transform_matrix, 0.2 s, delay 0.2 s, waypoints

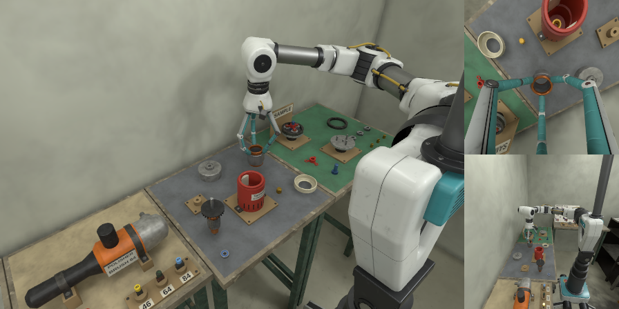R 507 -77 104, 0 0 -100, 87 49 0, 43, tips 0 -26 198, 24 14 199, -25 15 199. Camera -57 424 662, 64 -46 -61, -60 -80 -2
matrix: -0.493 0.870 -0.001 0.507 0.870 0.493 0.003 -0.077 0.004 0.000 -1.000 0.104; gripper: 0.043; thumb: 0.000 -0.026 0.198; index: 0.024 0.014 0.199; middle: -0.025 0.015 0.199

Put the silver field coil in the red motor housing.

matrix: -0.342 0.940 0.000 0.484 0.940 0.342 0.000 -0.053 0.000 0.000 -1.000 0.157; gripper: 0.028; thumb: 0.000 -0.003 0.191; index: -0.006 -0.004 0.187; middle: 0.007 -0.004 0.187
